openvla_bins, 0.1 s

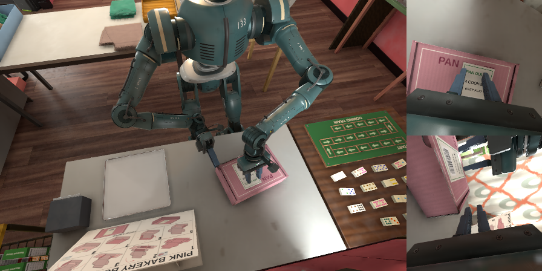R 52 114 765, 39 84 -38, 3 -42 -91, 13. L 197 166 743, 16 76 63, -91 35 -19, 35. Base. Camera 831, -1 -49 -87

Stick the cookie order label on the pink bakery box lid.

115 132 124 128 128 128 30 125 123 134 128 128 128 82 128 128 128
